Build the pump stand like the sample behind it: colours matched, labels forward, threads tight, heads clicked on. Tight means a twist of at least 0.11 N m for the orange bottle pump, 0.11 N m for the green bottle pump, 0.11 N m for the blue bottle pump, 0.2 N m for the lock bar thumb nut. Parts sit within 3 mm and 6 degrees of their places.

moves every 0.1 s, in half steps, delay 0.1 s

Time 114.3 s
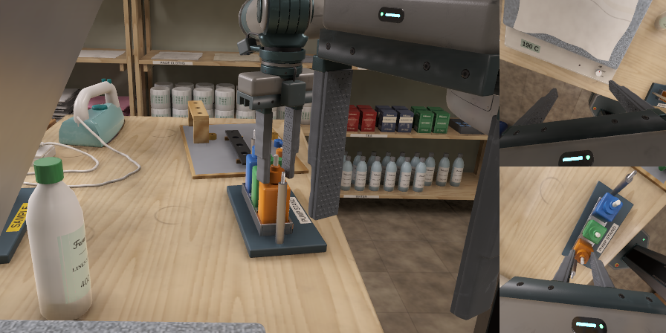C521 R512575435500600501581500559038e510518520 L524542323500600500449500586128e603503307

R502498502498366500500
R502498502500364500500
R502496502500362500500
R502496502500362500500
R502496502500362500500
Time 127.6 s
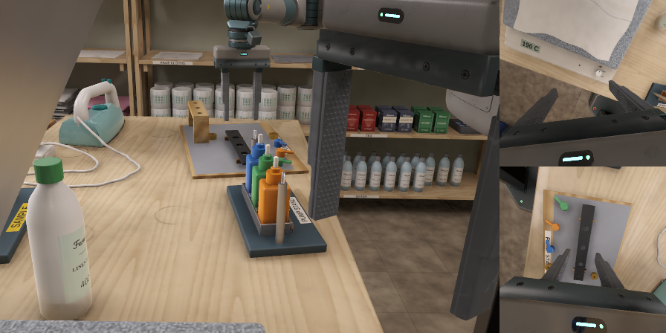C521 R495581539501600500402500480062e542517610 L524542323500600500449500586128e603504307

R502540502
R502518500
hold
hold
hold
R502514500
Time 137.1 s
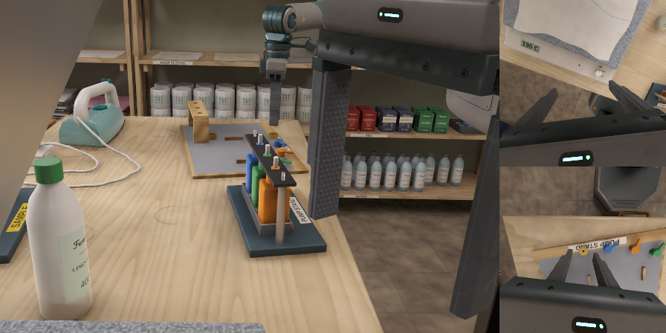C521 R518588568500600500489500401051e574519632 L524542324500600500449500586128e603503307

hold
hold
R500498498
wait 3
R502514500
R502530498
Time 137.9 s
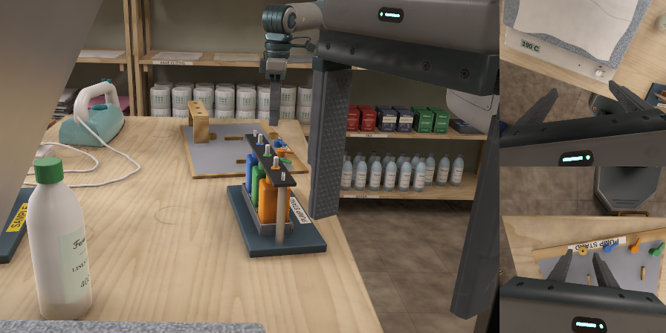C521 R518588567500600500489500401051e574519632 L524542324500600500449500586128e603503307

R502544498
R500546500500498500489
R500540500
R500532500
R502520500
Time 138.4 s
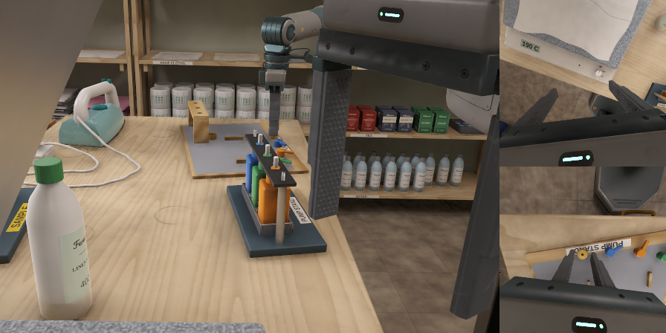C521 R518597567500600500490500401040e573522631 L524542324500600500449500586128e603503307

hold
hold
R502498502500500502491
hold
hold
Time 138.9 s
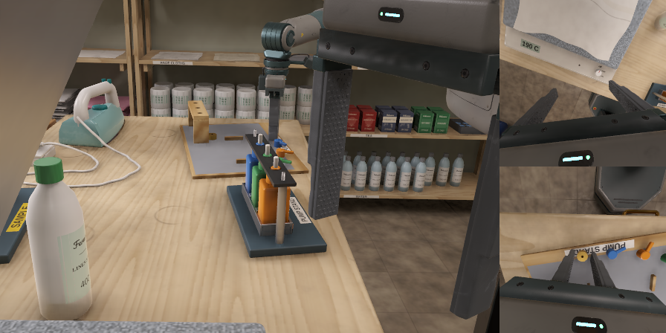C521 R518599567500600500490500401040e574523631 L524542324500600500449500586128e603503307

hold
R502498500500500500488
hold
hold
hold
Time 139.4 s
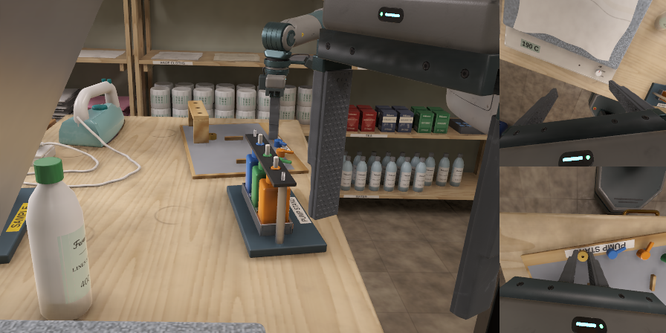C521 R518599567500600500490500401024e574523631 L524542324500600500449500586128e603503307

R502498500500500500492
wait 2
R500476498
R499452492498498500500
R496424471498490500500
R494412445500478500500e447474478
R487416409500466500500
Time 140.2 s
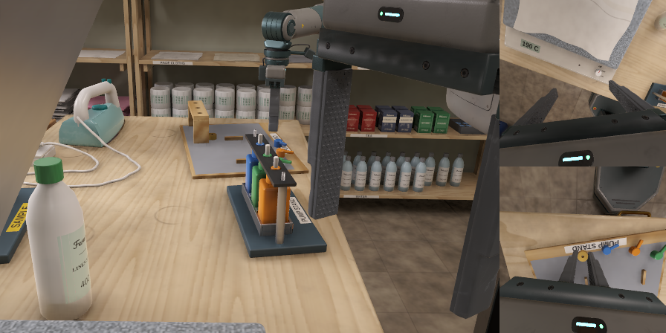C521 R517589563500600499495499400024e571520630 L525542324500600500449500586128e603503307

R483426384500456500500
R482438366500450498500
R481442360500446500500
R481446358500446500500
R481446360500446500500
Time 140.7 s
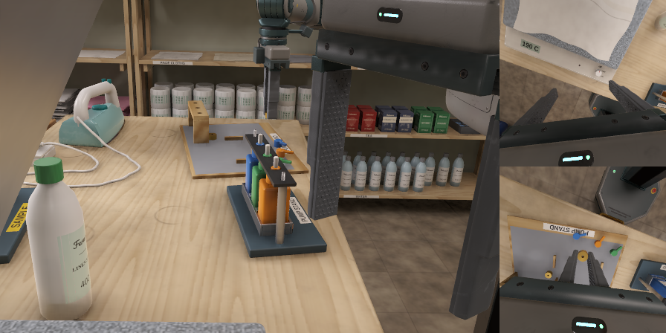C521 R513575536500600500530500405024e546517614 L524542324500600500449500586128e603504307

R481446360500446500500e390476386
R481446360498446500500e399470380
R479446359498446502500e408466373
R481448360498446502500
R479448359498446502500e428446370 Le494498501
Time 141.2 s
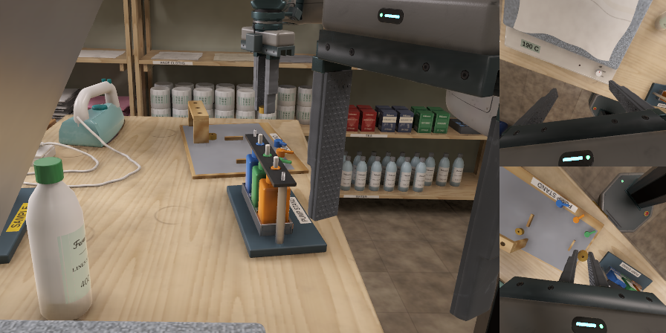C521 R508565508500600500562500421024e527513593 L524542323500600500449500586128e603504307

R480454364498446500500e439440368
R482472374500452500500e451452379
R486496393500458502500
R491522428498472502500
R495536463498484502500
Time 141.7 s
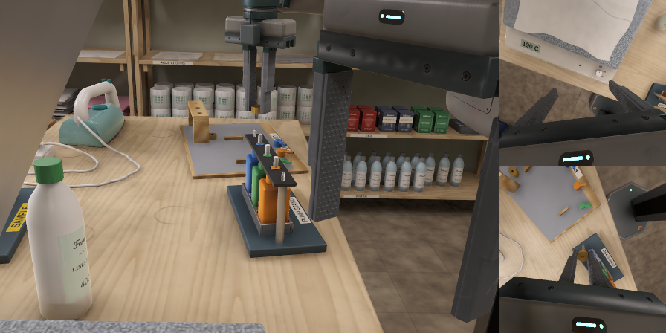C521 R504559481500600501586500448024e515503566 L524543323500600500449500586128e603504307

R500532488
hold
hold
hold
R502506500
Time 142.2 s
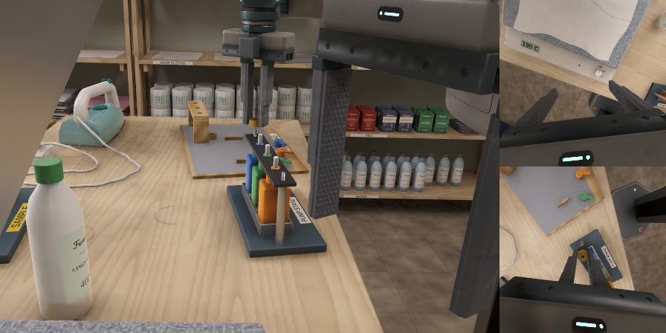C521 R504564478500600500588500452024e513507562 L524542323500600500449500586128e603504307

R502514502
R502520502
R501518504
R502516502
R502512502
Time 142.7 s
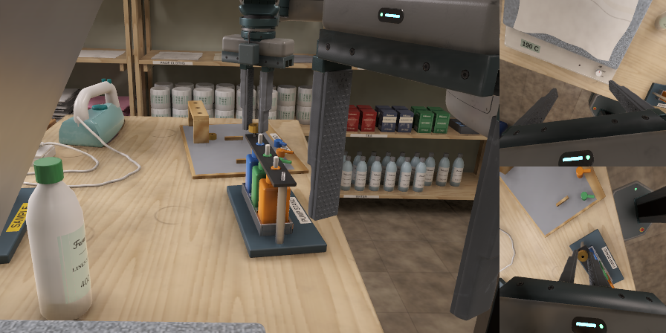C521 R503568478500600500588500452024e513509562 L524542323500600500449500586128e603504307

hold
hold
R502500500500526500500
R502500500500556500500
R502500500500594500500
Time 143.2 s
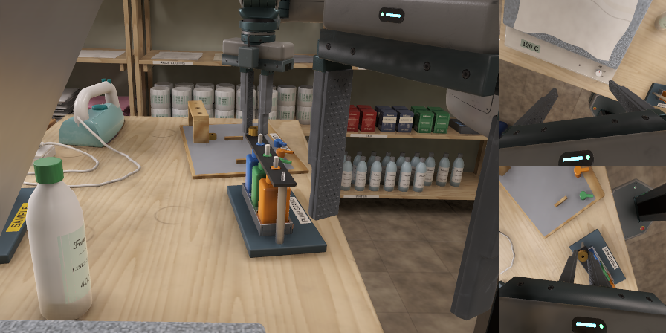C521 R503568478500600500581500442024e513509562 L524542323500600500449500586128e603504307

R502500502500620500500
R502500502500638500500
R502500502500644500500
R502500502500646500500
R502500500500646500500
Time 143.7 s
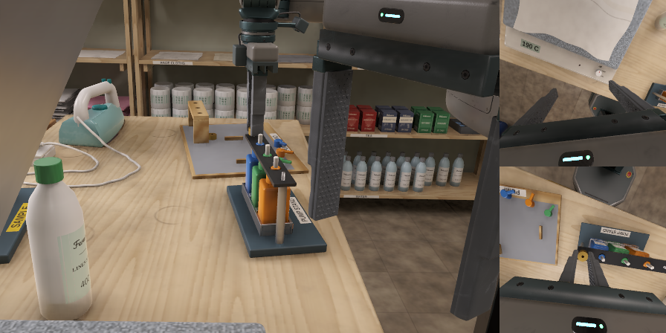C521 R503568478500600500500500400024e513509562 L524542323500600500449500586128e603504307

R502500500500646500500
R502500500498646500500
R502500500498646500500
R502500500498646500500e500494500
R502500500500646500500
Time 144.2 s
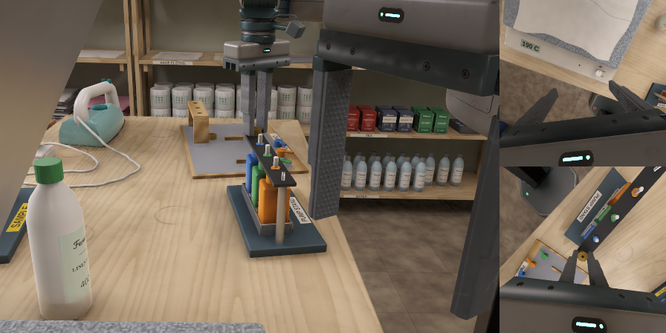C521 R503568478500600500412500452024e513509562 L524542323500600500449500586128e603504307

R502500500498644500500
R502500500498644500500
R502500500498646500500
R502500500500646500500
R502500500498646500500
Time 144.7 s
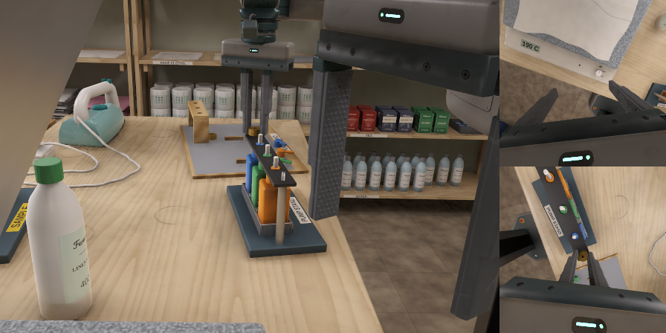C521 R504569478500600500410500543024e513508562 L524542323500600500449500586128e603503307

R502500500498646500500
R502500500498646500500
R502500500500646500500e500492500
R502500500500644500500
R502500500498644500500
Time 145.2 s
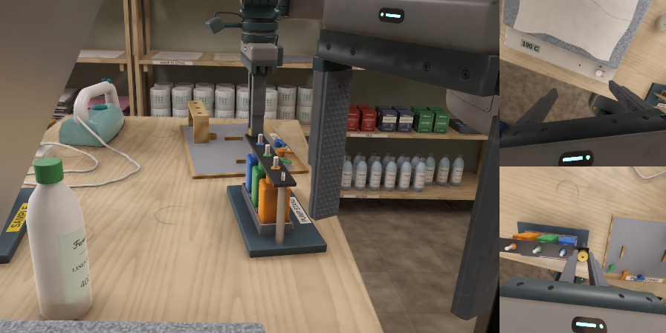C521 R504569478500600500495500600024e513508562 L524542323500600500449500586128e603504307

R502500500498644500500
R502500500498644500500
R502500500500640500500
R502500500500620500500
R502500500500594500500
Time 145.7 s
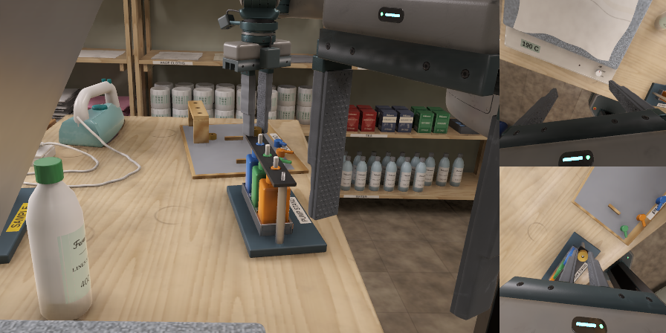C521 R504569478500600500584500555024e513506562 L524542323500600500449500586128e603504307

R502500500498558500500
hold
hold
hold
hold
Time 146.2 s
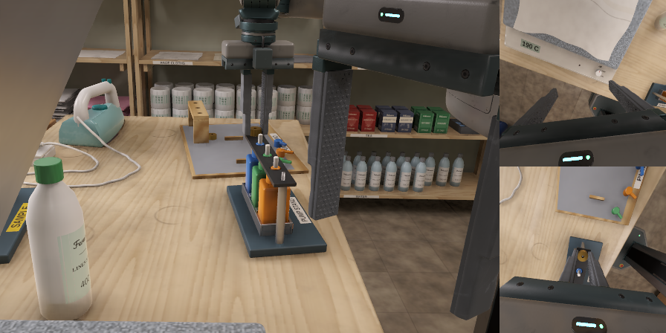C521 R504569478500600500597500523024e513506562 L524542323500600500449500586128e603504307

R502500500500500500510
hold
hold
hold
R501498504500476502500
R503498505500436502500
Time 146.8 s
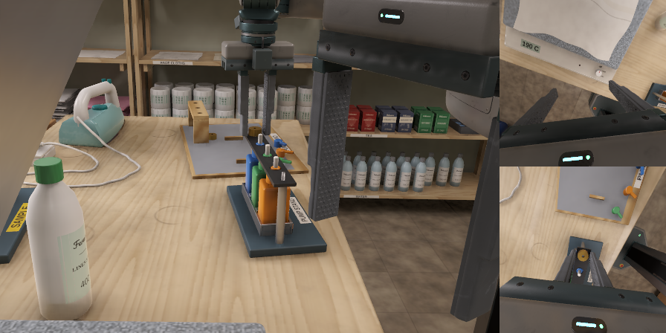C521 R503569478500600500597500523034e513506562 L524542323500600500449500586128e603504307

R502498502500398500500
R502498502500374500500
R502498500500366500500
R502498502500362500500
R504498503500360500500e499500496
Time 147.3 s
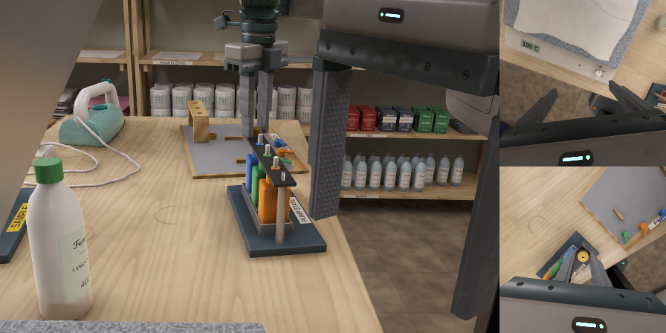C521 R503569478500600500561500579034e513507562 L524542323500600500449500586128e603504307

R504498503500360500500
R504498503500360500500
R502500502500360500500
R502498502500360500500
R502498500498360500500
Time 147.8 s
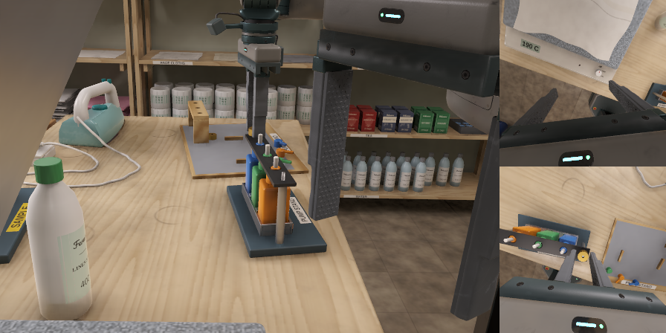C521 R504569478500600500464500593034e513508562 L524542323500600500449500586128e603503307

R502498502498360500500
R502498502500362500500
R502498502500362502500
R502498502500360502500
R502498502500360500500
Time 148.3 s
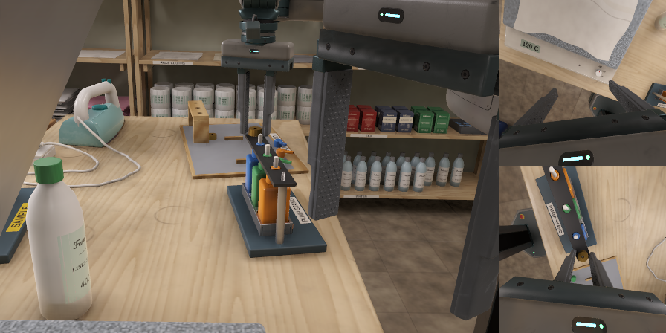C521 R504569478500600500402500517034e513509562 L524542323500600500449500586128e603503307

R502498502500360500500
R502498502500360500500
R502498500500360500500
R504498503500360500500
R504498503500362500500
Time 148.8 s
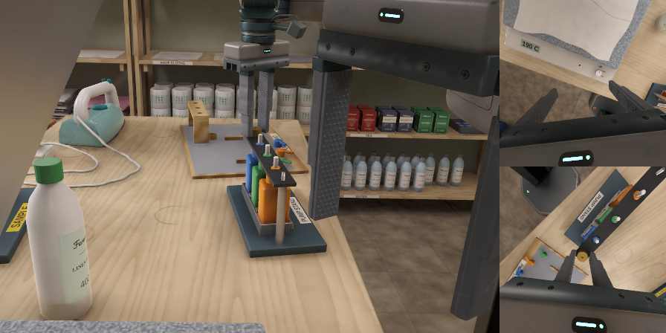C521 R503569478500600500435500424034e513509562 L524542323500600500449500586128e603503307

R504498503500362500500
R502498502500360500500
R502498502500362500500
R502498502500366500500e499498496
R502498502500394502496
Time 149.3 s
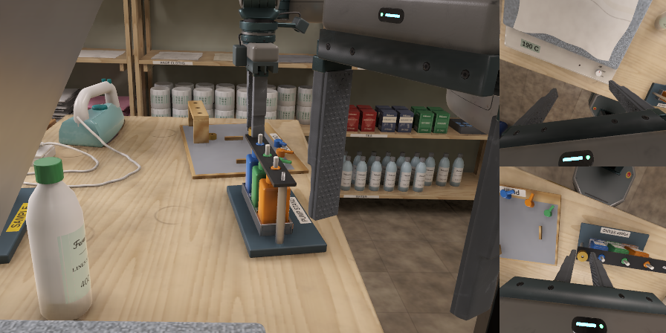C521 R504569478500600500540500408034e513510562 L524542323500600500449500586128e603503307

R502498502500436502500
R502498500500474500484
R502498502500494500500
hold
hold
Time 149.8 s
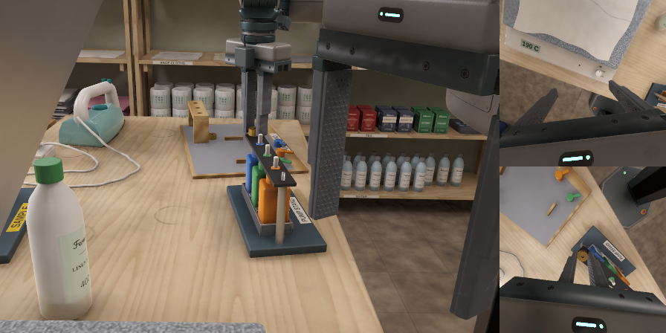C521 R503569478500600500571500430025e513510562 L524542324500600500449500586128e603504307

R504498501500514500500
R504498501500542500490
R504498501500576500500
R504498501500608500500
R504498501500626500500
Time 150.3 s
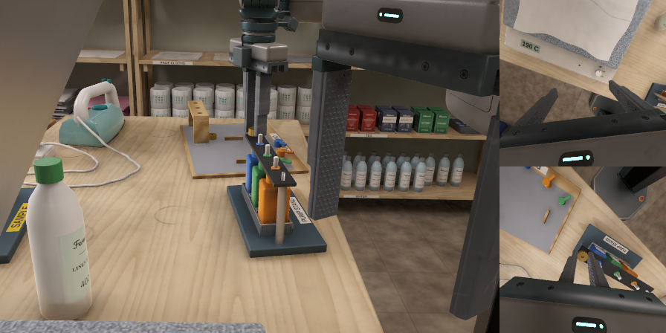C521 R503569478500600500542500409025e513510562 L524542324500600500449500586128e603504307

R504498501500638500500
R504498501500640500500e498494498
R504498501500642500500
R504498501500642500500
R504498501500642500500
